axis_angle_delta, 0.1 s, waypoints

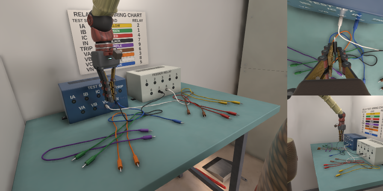R 701 86 111, 1 0 -100, 14 -99 0, 11. Base. Camera 138 338 309, 76 -56 -32, -61 -79 -7

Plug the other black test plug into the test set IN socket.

position: 2.7 -2.5 0.1; rotation: -0.01 -0.01 -1.00 11.6; gripper: 0.0
base: 0.0 0.0 0.0
